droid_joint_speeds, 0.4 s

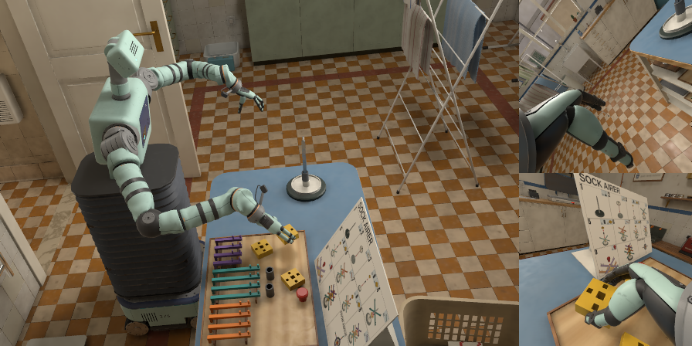R joints 30 63 -19 91 48 -70 121, 606 -461 79, 50 27 -82, 46 -89 0, 50, tips 13 7 105, 20 69 105, 6 70 105. L joints 50 66 -33 122 80 -101 88, 505 241 150, 0 0 -100, -100 0 0, 81, tips 13 10 103, 18 -89 104, 3 -90 105. Torso joints 222. Base. Camera 599 -1639 1256, -4 79 -61, 99 -3 -10

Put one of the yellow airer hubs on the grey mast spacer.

[0.51, 0.09, -0.07, 0.04, 0.70, -0.14, -0.67, 0.56, 0.000, -0.013, 0.003, 0.002, 0.005, 0.000, 0.001, 0.008, 0.000, -0.01, -0.01, 0.00, 0.00, -0.01, 0.01, 0.00, 0.00, 0.000, 0.000, 0.000, 0.000, 0.000, 0.000, 0.000, 0.000, 0.000, 0.003, 0.000, 0.000, 0.000]
